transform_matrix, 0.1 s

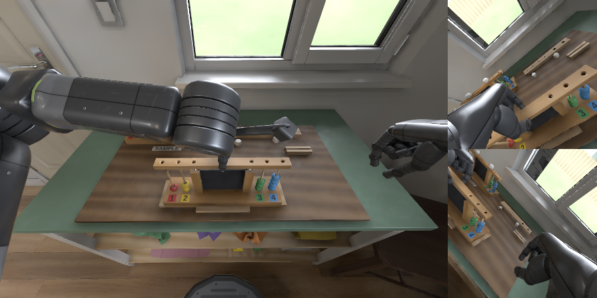R 359 -329 224, 0 1 -100, 96 27 1, 5, tips 15 32 125, 16 61 125, 6 44 74, -10 40 66, -21 39 60. L 413 1 179, -1 0 -100, -100 0 1, 11, tips 15 -28 124, 15 -63 125, 7 -45 63, -10 -43 56, -22 -41 51. Base. Head 0 37. Camera 159 -2 487, 69 0 -72, 0 -100 0
right matrix: -0.267 0.964 0.004 0.359 0.964 0.267 0.005 -0.329 0.004 0.006 -1.000 0.224; gripper: 0.005; thumb: 0.015 0.032 0.125; index: 0.016 0.061 0.125; middle: 0.006 0.044 0.074; ring: -0.010 0.040 0.066; little: -0.021 0.039 0.060
left matrix: -0.003 -1.000 -0.009 0.413 -1.000 0.003 0.003 0.001 -0.003 0.009 -1.000 0.179; gripper: 0.011; thumb: 0.015 -0.028 0.124; index: 0.015 -0.063 0.125; middle: 0.007 -0.045 0.063; ring: -0.010 -0.043 0.056; little: -0.022 -0.041 0.051
base: 0.000 0.000 0.000
head: -0.001 0.647

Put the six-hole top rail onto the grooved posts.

right thumb: 0.014 0.032 0.125; index: 0.015 0.061 0.126; little: -0.021 0.039 0.059
left matrix: -0.002 -1.000 -0.009 0.413 -1.000 0.002 0.001 0.001 -0.001 0.009 -1.000 0.173; gripper: 0.000; thumb: 0.017 -0.049 0.117; index: 0.018 -0.045 0.119; little: -0.021 -0.041 0.051
